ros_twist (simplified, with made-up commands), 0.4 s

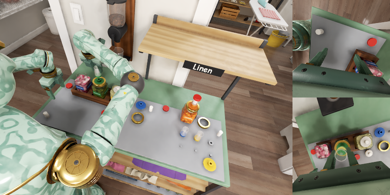R 577 -24 233, 26 -1 -96, -5 -100 0, 33. L 442 155 127, 0 0 -100, 100 7 0, 84. Base. Camera -9 -401 802, 65 10 -75, 27 -96 11

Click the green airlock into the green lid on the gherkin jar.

right_twist: {linear: {x: 0.001, y: 0.001, z: -0.011}, angular: {x: 0.00, y: 0.00, z: 0.00}}
right_gripper: {position: 0.023}
left_twist: {linear: {x: 0.000, y: 0.000, z: 0.000}, angular: {x: 0.00, y: 0.00, z: 0.00}}
left_gripper: {position: 0.084}
cmd_vel: {linear: {x: 0.000, y: 0.000}, angular: {z: 0.000}}
